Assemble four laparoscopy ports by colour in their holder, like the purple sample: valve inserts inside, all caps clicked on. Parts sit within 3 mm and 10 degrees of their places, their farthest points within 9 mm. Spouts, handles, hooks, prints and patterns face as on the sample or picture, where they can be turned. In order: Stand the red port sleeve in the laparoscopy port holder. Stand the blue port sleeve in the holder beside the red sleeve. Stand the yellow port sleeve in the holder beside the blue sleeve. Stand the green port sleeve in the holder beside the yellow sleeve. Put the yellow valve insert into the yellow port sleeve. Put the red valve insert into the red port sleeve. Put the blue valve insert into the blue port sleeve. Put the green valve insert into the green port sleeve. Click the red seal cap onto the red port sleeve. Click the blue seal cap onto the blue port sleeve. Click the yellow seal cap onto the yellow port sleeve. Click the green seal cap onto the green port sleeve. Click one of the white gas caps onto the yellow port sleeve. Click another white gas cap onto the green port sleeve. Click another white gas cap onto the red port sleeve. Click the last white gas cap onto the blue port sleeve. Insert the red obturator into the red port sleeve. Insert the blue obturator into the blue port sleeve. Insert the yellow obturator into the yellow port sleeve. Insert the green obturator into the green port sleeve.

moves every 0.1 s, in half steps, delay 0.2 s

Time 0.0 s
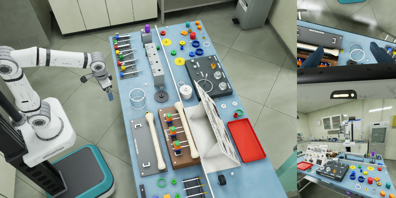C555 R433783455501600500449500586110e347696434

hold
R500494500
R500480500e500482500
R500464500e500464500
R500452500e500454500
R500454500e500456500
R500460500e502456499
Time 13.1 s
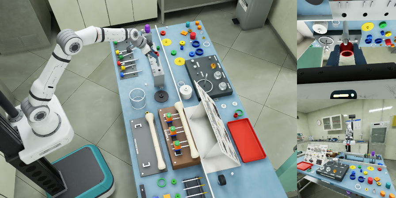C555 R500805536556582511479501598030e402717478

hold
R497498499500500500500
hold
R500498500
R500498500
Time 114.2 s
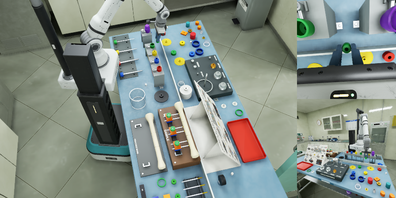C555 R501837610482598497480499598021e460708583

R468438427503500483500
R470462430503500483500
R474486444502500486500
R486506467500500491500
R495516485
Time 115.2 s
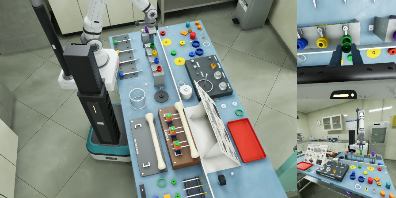C555 R492821589500600500480500598021e437691566

R500522500
R500524500
R498516501
R493510499
R490504498499500503500
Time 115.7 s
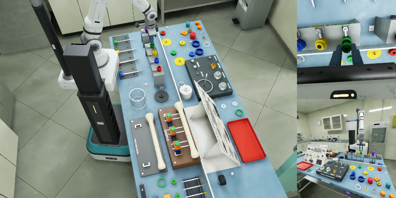C555 R492824589501600500480500598021e440692567

R495502498496500511500
R500502500496500518500
R505506502496500520500
R507506501497500517500
R504504500499500512500
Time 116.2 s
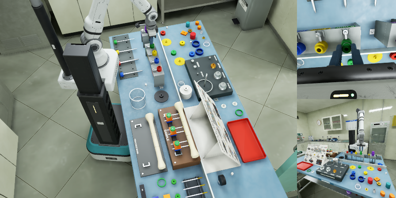C555 R491826589494600499480500598021e442694568

hold
hold
hold
R500506500498500505500
R503512501496500511500
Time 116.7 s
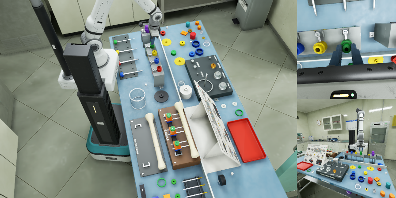C555 R492827589485599498480499598021e447696569

R503514501
R502512499
R499508498
R500504500500500500510
R501502502
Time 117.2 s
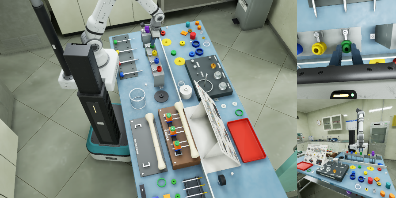C555 R492829589481598496480500598021e451699571

hold
hold
R500500500
hold
hold
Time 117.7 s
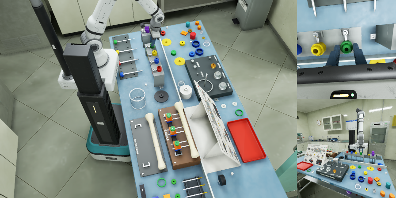C555 R492830589481598496480500598031e451699571

R501484502
R505468506
R512468525501500497500
R518480549500500496500
R526496579501500493500
R532508600503500492514
